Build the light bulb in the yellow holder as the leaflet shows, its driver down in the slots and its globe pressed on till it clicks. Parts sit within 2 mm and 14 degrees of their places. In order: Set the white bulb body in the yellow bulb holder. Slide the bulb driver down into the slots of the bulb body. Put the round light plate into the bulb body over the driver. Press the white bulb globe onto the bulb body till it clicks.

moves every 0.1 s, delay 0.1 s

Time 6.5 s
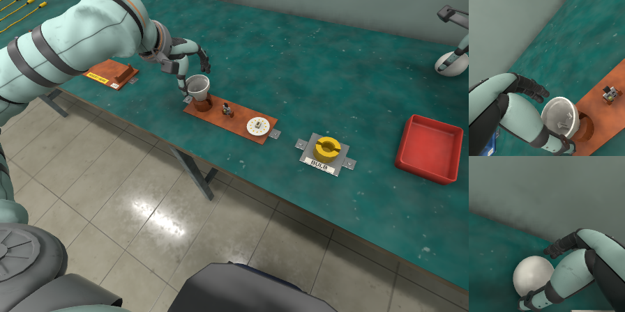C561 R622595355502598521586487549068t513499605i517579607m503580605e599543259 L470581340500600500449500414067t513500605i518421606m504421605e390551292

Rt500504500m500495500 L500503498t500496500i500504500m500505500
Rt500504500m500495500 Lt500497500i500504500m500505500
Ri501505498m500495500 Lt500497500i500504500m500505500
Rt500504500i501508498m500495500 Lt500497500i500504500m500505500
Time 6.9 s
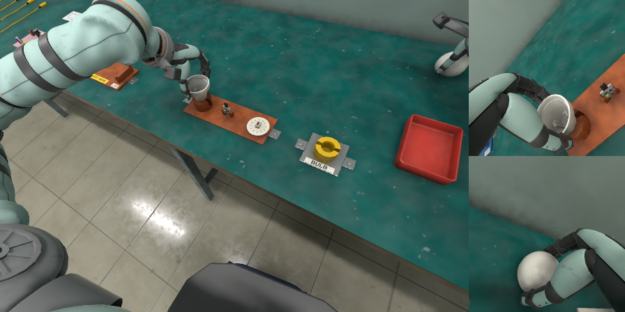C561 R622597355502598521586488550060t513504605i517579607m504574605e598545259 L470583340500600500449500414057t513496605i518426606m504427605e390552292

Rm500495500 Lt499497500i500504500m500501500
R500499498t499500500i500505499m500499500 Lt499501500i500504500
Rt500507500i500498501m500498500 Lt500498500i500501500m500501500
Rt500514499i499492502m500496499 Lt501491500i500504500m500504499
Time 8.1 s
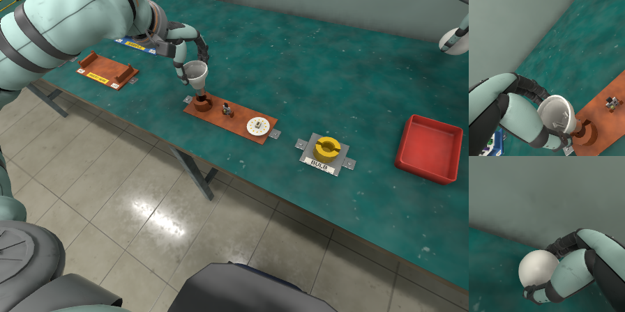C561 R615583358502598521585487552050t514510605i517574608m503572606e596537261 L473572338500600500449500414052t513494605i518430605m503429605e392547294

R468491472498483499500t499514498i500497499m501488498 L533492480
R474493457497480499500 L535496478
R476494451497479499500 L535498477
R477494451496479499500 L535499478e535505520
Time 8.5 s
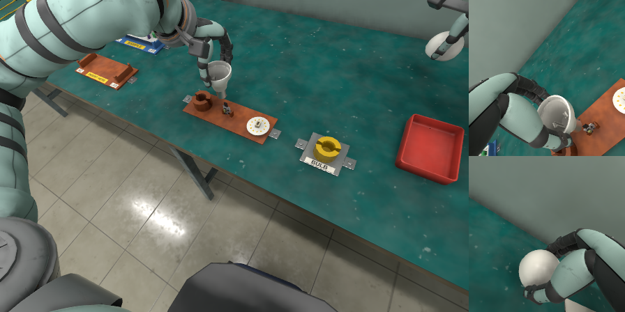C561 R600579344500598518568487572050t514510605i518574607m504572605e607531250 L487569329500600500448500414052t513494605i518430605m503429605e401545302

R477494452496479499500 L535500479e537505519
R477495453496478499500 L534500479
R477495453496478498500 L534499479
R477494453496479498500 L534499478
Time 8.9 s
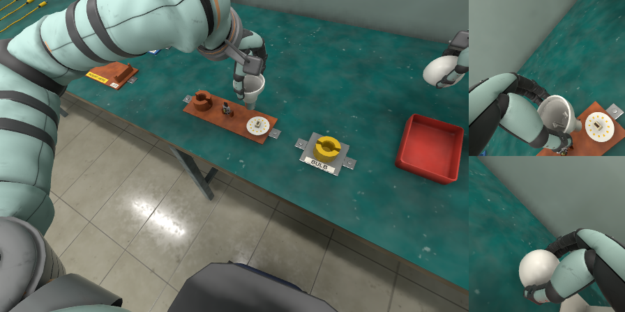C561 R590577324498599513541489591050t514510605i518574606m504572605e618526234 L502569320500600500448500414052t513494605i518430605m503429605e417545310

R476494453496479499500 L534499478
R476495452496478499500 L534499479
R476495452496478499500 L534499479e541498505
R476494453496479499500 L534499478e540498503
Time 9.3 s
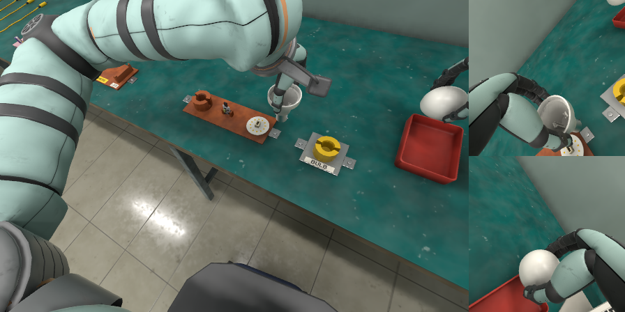C561 R580575303498600508510493599050t514510605i518574606m504572605e623523220 L518570312499600500448500414052t513494605i518430605m503429605e434542314

R476494453496479498500 L533499479e540496500
R477495455496479499500 L532501480e538498498
R480495461496482499500 L528504481e534502497
R484496470497486499500 L522508485
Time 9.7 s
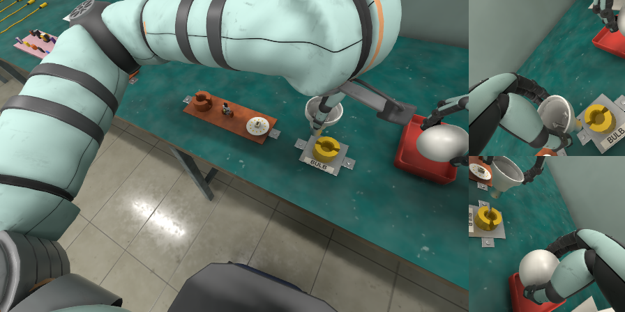C561 R570573284500600503479497598050t514510605i518574606m504572605e625521207 L532571303499600500448500414052t513494605i518430605m503429605e452540315

R488497481498491500500 L512511492
R493497490499495500500 L503510497
R496498496 L499505499
hold
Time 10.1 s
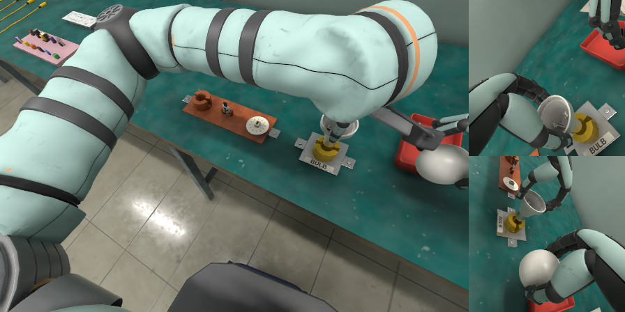C561 R566572277501600501468500595050t514510605i518574606m504572605e625519202 L537575300500600500448500414052t513494605i518430605m503429605e459542313

L499499499
hold
hold
hold
R498499500 L497498500
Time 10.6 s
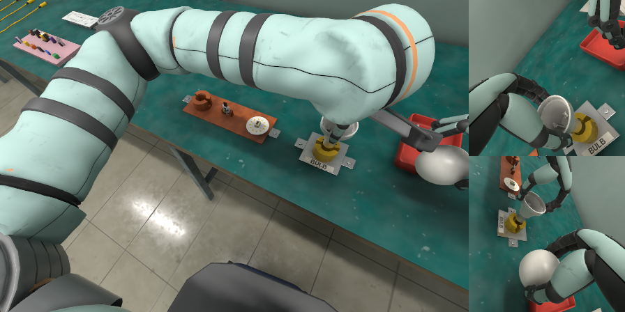C561 R566572277500600500468500595050t514510605i518574606m504572605e625520202 L537576300500600500448500415052t513494605i518430605m503429605e459542313

hold
hold
Lt500483498
hold
L499499499
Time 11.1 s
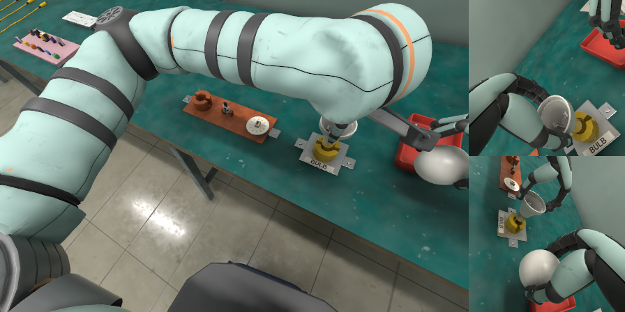C561 R566573277500600500468500595050t514510605i518574606m504572605e625520202 L537576300500600500448500415052t513494605i518430605m503429605e459542314

L499502499
L500506499499500501500
L500508499
L500508499
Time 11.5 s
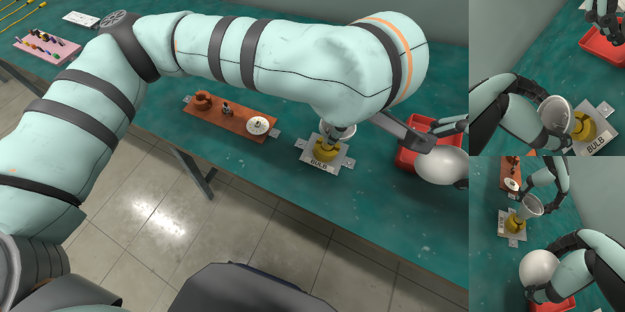C561 R566573277500600500468500595050t514510605i518574606m504572605e625520202 L537578300499600499448499415052t513494604i518430605m503429605e459543314

L499509499
L499511499t500485499i500508499m501506499
L499507499t500494500i500503500m500502500
Lt500501500i500499500m500499500
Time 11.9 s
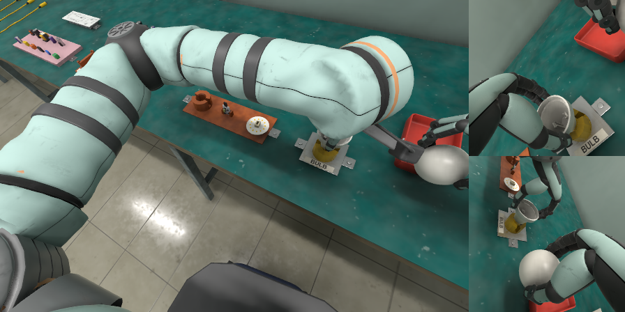C561 R566573277500600500468500595050t514510605i518574606m504572605e625520202 L538583300499600499448499415052t513494604i518429605m503429605e459547313

Lt500501500
Rt498514498 L498498499t500502500i500498500m500498500
Lt500502500i500498500m500498500
Lt500504500i500495500m500495500
Lt500506500i500492500m500492500
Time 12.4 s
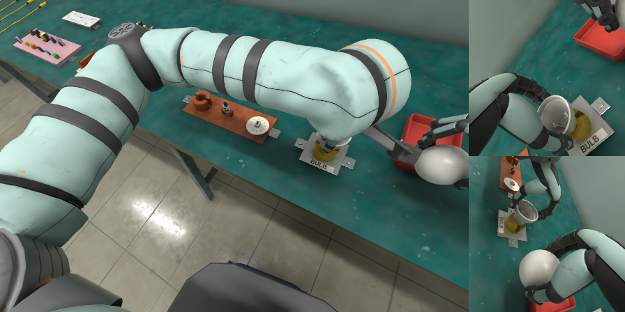C561 R566573277500600500468500595050t513510605i518574606m504572605e625520202 L538583300499600499448499415057t513497604i518427605m503427605e459547313

Lt500505500
hold
L499497499t500503500i500497500m500496500
L499493499t500504500i500495500m500495500
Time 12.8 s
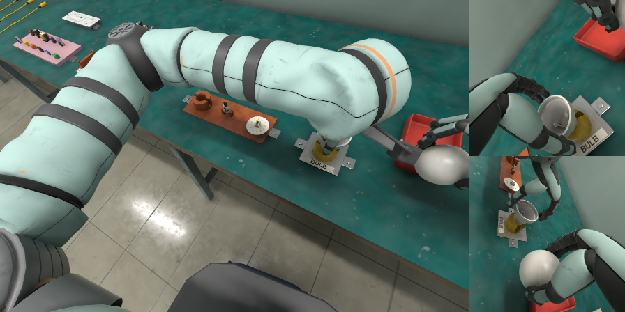C561 R566573277500600500468500595050t512510604i518574606m504572605e625520202 L538583300499600499448499415070t513503604i518420605m503420605e459547313

L499488500
L499482500e501492500
L499483499e501493499
L499490499e501497499
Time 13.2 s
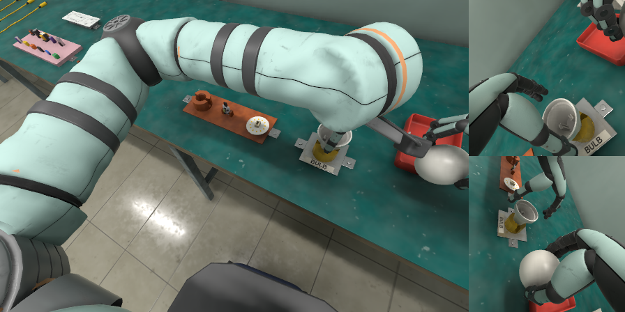C561 R566573277500600500468500595050t512510604i518574606m504572605e625520202 L538578300499600499448499415079t513507604i518414605m503415605e459544313

hold
hold
hold
Rt500514498m500487497
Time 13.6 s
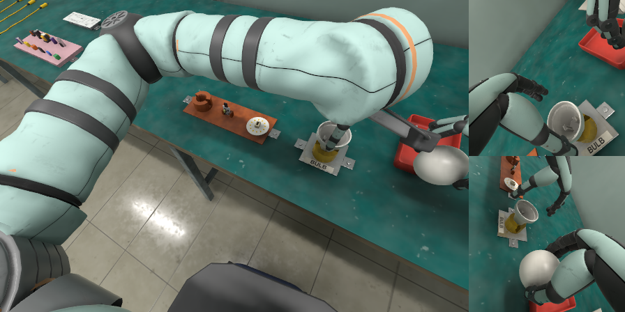C561 R566573277500600500468500595050t512510604i518574606m504572605e625520202 L538577300499600499448499415079t513507604i518414605m503415605e460543314

Lt500501500i499499500m500509500
Lt500502499i497498499m500532489
Lt500503499i496497499m501545470
Lt500503499i496497499m502537462
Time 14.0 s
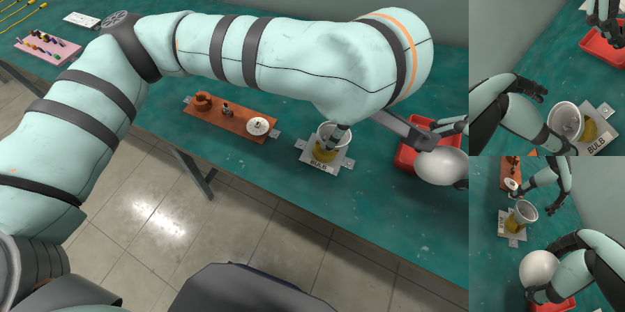C561 R566573277500600500468500595050t513510604i518574606m503571605e625520202 L538577300499600499448499415075t513507604i517414605m503425605e460543314

Lm502519470
hold
Lm500502494
Lm500501495
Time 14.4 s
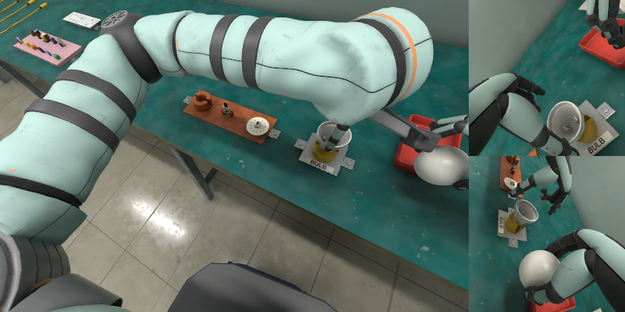C561 R566573277500600500468500595050t513510604i518574606m503571605e625520202 L538577300499600499448499415061t513510603i513411604m505463567e460543314

hold
hold
L492499503500499500500t500492501i499508501
L483501508501499499500t500487501i499514501
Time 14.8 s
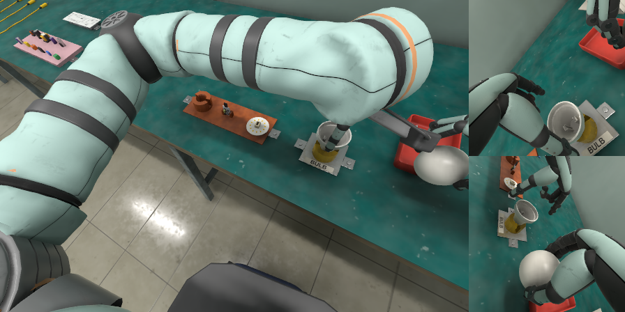C561 R566573277500600500468500595050t513510604i518574606m503571605e625520202 L538577300499600499448499415060t513510603i513411604m505463562e460543314

L472502514501499499500t500484501i500516501
L463504520502499499500t500487500i500513500
L458504523502498499500t500487500i500513500e452516501
L455505524502498499500t500486500i500513500
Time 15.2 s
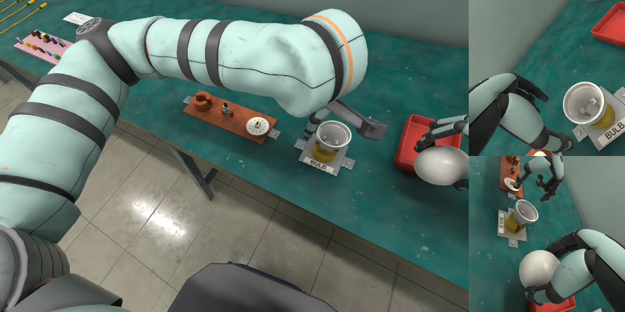C561 R566573277500600500468500595050t513510604i518574606m503571605e625520202 L527578306500600501449501414037t513495604i513427605m505464562e447546315

L454505525502498499500t500487500i500512500
L454505525502498499500t500490500i500512500
R499498499 L455506525503498499500t500491500i500509500
L456505525503498500500t500492500i500505500
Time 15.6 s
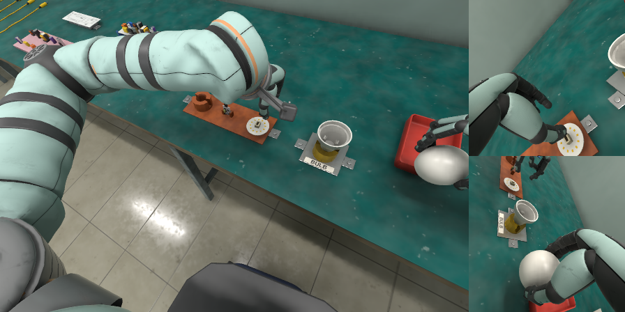C561 R566573277500600500468500595050t513510604i518574606m503571605e625520202 L507581318503600504452504412016t513481605i513441605m505464562e423551312

L459505522502498500500t500497500i500503500
L464504519502498499500t500499500i500501500
L475502514t500497499i501506499e476502485
Rt501515499i499498501m501488498 L485501508t500498500i500501500
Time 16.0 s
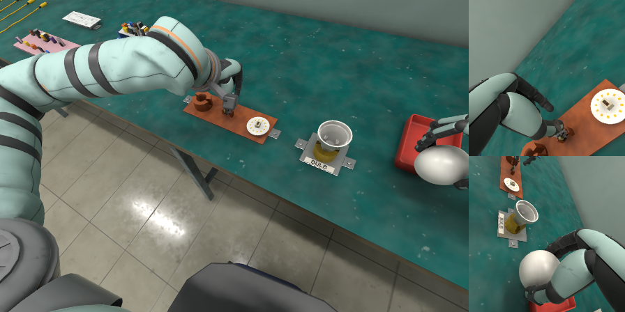C561 R566573277500600500468500595050t513510604i518574606m503571605e625520202 L490584328504600507454508411007t513475605i513447605m505464562e403551303

L493500503t501495499i501505499
Lt500500501i500498500
hold
hold
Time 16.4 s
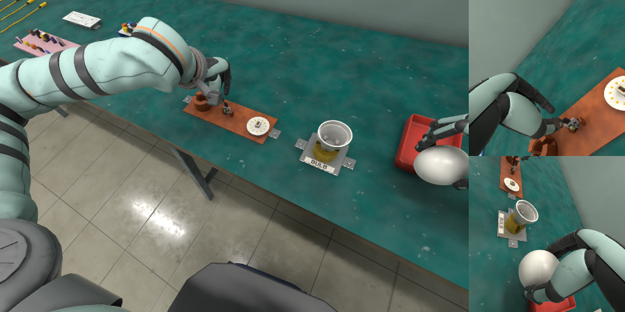C561 R566573277500600500468500595050t514510605i517574607m503571605e625520202 L486584330504600508455509411002t513472604i514450605m505464562e399551300

Lt500501500
hold
Rt499515498 L501498499
hold
hold
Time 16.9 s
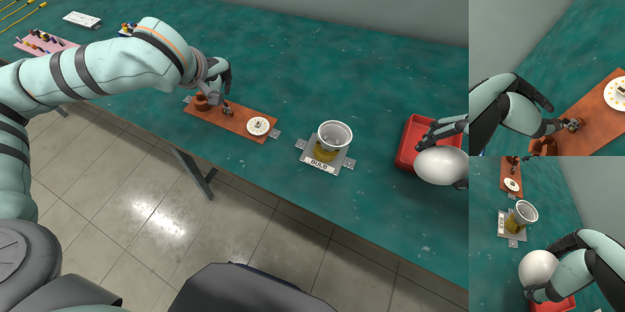C561 R566573277500600500468500595050t514510605i517574607m503571605e625520202 L486584330504600508455509411005t513474605i513448605m505464562e399551300

L500499499
hold
L500500499
Rt498514498i500497500 L499505498500499500500
L499512498500498500500t500496500i500501501
L499514498t500494500i500503501
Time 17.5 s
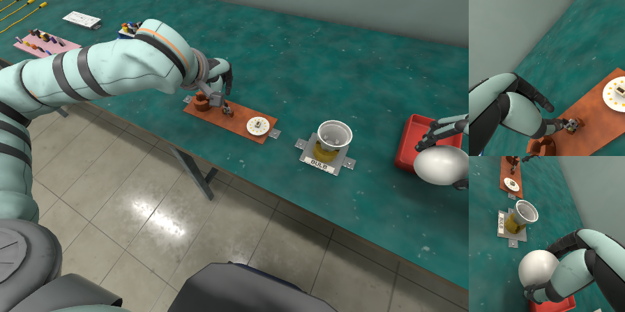C561 R566573277500600500468500595050t514510605i517574607m503571605e625520202 L486586330504600508455509411006t513474605i513448605m505464562e399552300

L499512499t500494500
L500506499t500494500i501506500
Lt500494500i501507500
Li501507499
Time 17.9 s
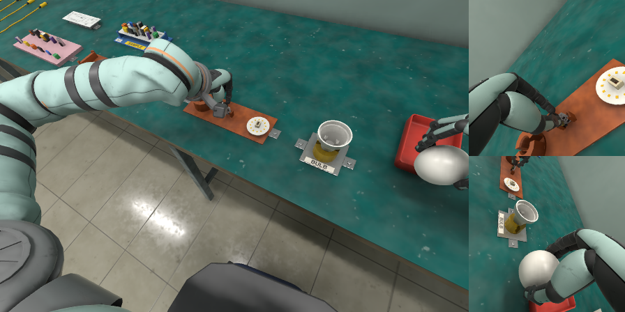C561 R566573277500600500468500595050t513510605i517573607m503571605e625520202 L486591330504600508456508410000t513468605i513451606m505464562e399555300

Lt500497499i500504499
L500497499t501493497i501507497m500500498
L500488499t501492496i501507497m500500497
L501478498t500490497i501508497
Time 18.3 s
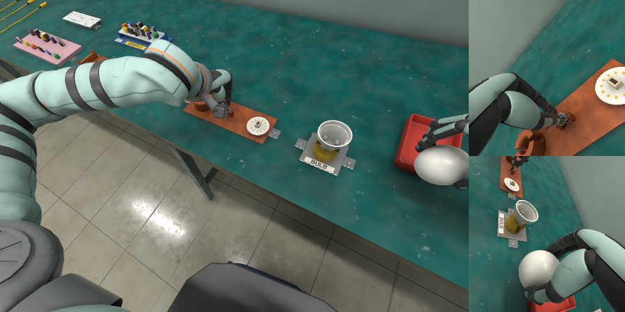C561 R566573277500600500468500595050t513510605i517573607m503571605e625520202 L486591330504600508456508410000t513466605i514454606m505464562e399555300

L510471493t500491497m500500497
L521468487m500500497
L532474481
L540482476
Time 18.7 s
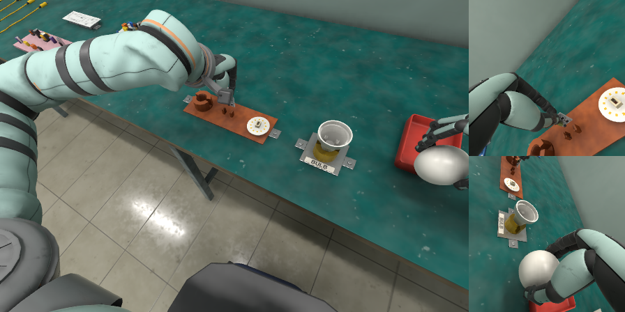C561 R566573277500600500468500595050t513510605i517573607m503571605e626520202 L491580327504600508456509410000t512465604i514454606m505463558e405550304

L543486474499500500500t501493498m500500497
L543486474
L542487473
L542488473499500500500
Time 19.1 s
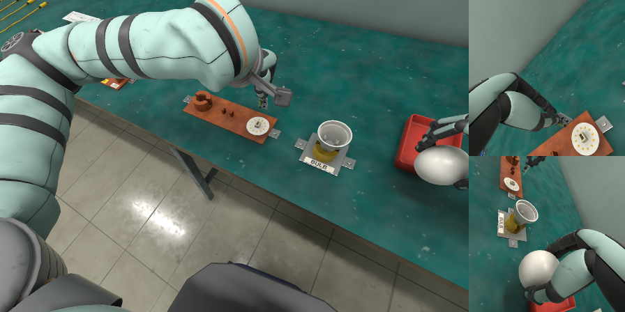C561 R566573277500600500468500595050t513510605i517573607m503571605e625520202 L509573317503600507457508410000t512465605i514454606m505463555e426544313

L542491474e555487503
L542495474e553491499
L540501475500500500500e550495495
L534506478e542501493
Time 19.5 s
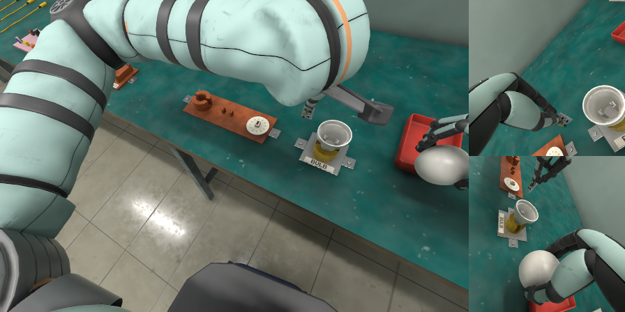C561 R566573277500600500468500595050t513510605i517573607m503571605e625520202 L528570305502600506457507410000t512465605i514454606m505463555e450537315

L520512487
L505516495499501499500
L498511499
hold
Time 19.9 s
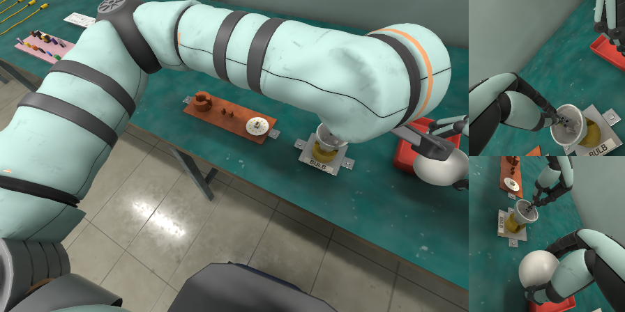C561 R566573277500600500468500595050t513510605i517573607m503571605e625520203 L538576300502600506457506410000t512465605i514454606m505463555e462539313

hold
hold
Lt502492497m500499499
hold
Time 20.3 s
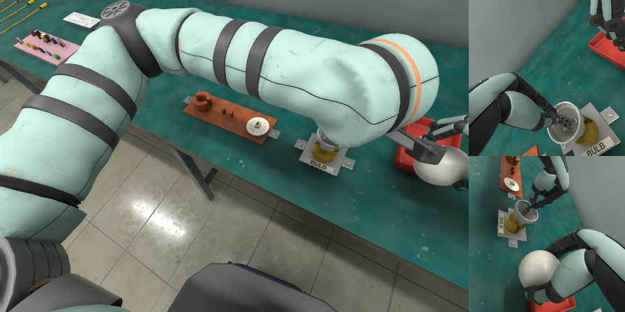C561 R566573277500600500468500595050t513510605i517573607m503571605e625520202 L538577299502600505456506410000t512465605i514454606m505463555e462540313

L498499500
hold
L498498499
hold
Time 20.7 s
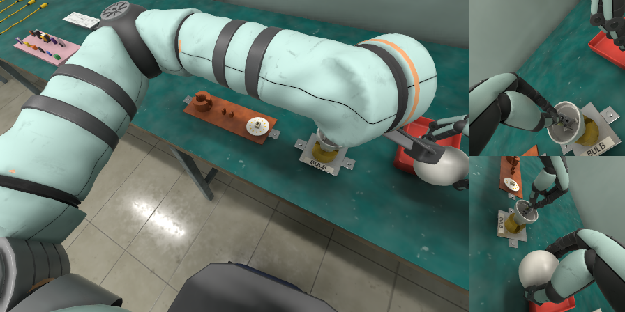C561 R566573277500600500468500595050t513510605i517573607m503571605e625520202 L538577300502600505456506410000t513465605i514454606m505462554e461541313

hold
L499501499502502499500
L498503498503504498500
L498503498502503498500
L499502499
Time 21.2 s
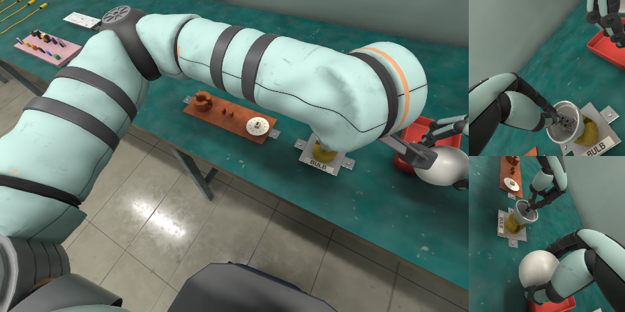C561 R566573277500600500468500595050t513510605i517573607m503571605e625520202 L537578299504600507454508412000t513465605i514454606m505462554e460542313

L499503499
L499503499
L498503499
L498503499
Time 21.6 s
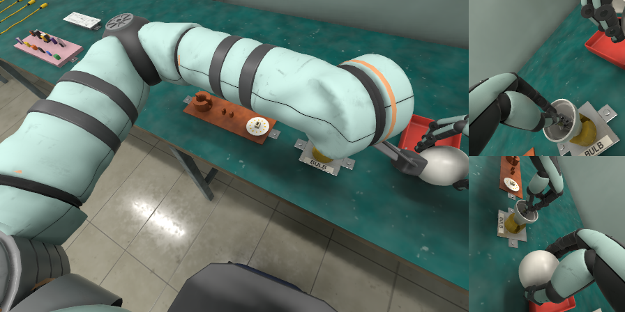C561 R566573277500600500468500595050t513510605i517573607m503571605e625520202 L537580299505600508453509412000t513465605i514454606m505462554e460544313

hold
hold
hold
L499501499
